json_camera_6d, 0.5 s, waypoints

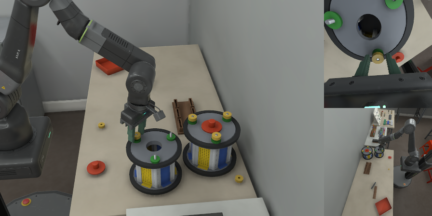R -84 85 1139, -11 74 66, -62 47 -63, 38. Base. Camera 903, -2 -81 -59
{"arm": {"position": [-0.084, 0.085, 1.139], "rotation": [0.780, 0.474, -0.409, -0.617, 0.471, -0.630], "gripper": 0.038}, "base": [0.000, 0.000, 0.000]}

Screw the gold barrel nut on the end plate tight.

{"arm": {"position": [-0.084, 0.085, 1.139], "rotation": [0.787, 0.356, -0.504, -0.617, 0.472, -0.630], "gripper": 0.038}, "base": [0.000, 0.000, 0.000]}
